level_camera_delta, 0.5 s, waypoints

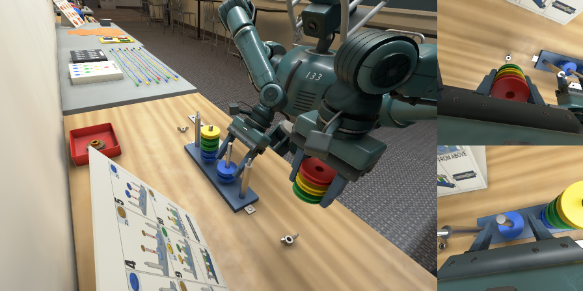R 52 373 416, -48 82 -31, -54 0 84, 72. L 179 260 242, 1 100 0, -54 1 84, 56. Base. Camera 445, 4 60 80, 100 -7 0

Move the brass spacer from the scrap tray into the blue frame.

R472409508 L500499500500500500490 B500500500
